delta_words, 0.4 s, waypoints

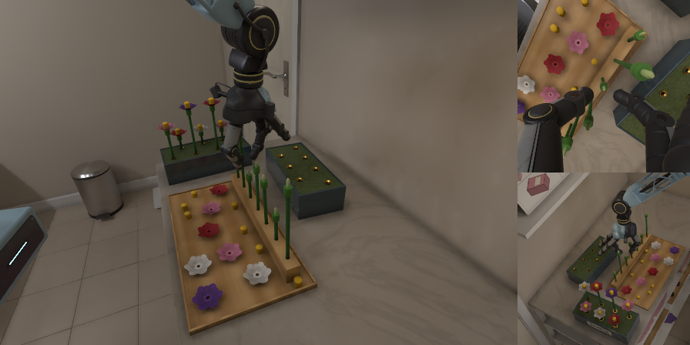R -44 306 595, -9 99 11, 62 -3 79, 29, tips 0 -27 176, 30 125 157, 0 25 178, -30 125 157. Camera 479, -3 51 86, 100 5 0

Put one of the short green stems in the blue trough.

R right 2 down 47 away 2 tipaway 0 open 1t500501500i500500501m500499500r500500501
